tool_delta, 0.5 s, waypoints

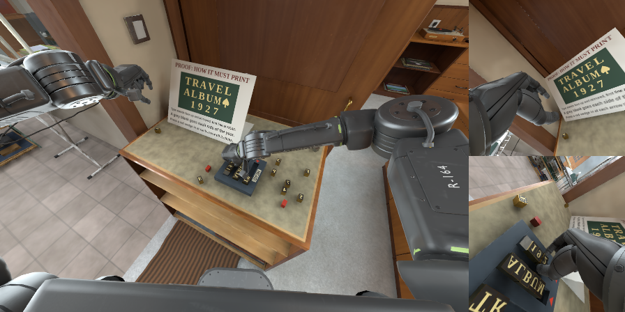R -8 487 376, 11 97 23, -88 -1 47, 9, tips 13 24 104, 13 54 105, 5 38 53, -8 35 47, -18 35 43. L -243 223 422, 3 88 47, -4 47 -88, 20, tips 12 -17 105, 12 -61 106, 5 -37 62, -8 -34 55, -18 -33 50. Base. Camera 538, 0 76 65, 100 0 0

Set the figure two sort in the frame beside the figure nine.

R502500499500500500504t499497500i500503500r500499501l500500500 L500500500500500500499t500500500i500500500m500500500r500500499l500500500 B500500500
